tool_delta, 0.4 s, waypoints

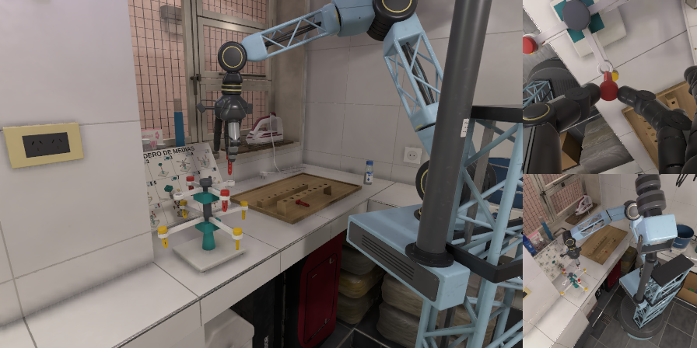R -95 192 924, -4 100 4, -27 -5 96, 18, tips 0 -23 175, 30 94 176, 0 18 177, -30 94 176. Base. Camera 503, 0 27 96, 100 -1 0

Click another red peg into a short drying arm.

R500499508500500499485t500506498i500499501m500488496r500500500
